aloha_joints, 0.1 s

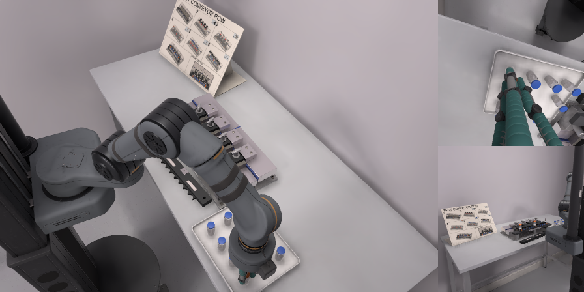R joints 26 31 35 97 -15 56 40, 413 -397 877, 0 0 -100, -93 37 0, 21. Torso joints 709. Base. Camera 209 -660 1746, 27 60 -75, 92 -40 1
[0.458, 0.540, 0.611, 1.689, -0.259, 0.984, 0.693, 0.16, 0.709, 0.000, 0.000, 0.000]

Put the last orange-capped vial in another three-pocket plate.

[0.460, 0.536, 0.591, 1.686, -0.267, 1.011, 0.687, 0.13, 0.709, 0.000, 0.000, 0.000]
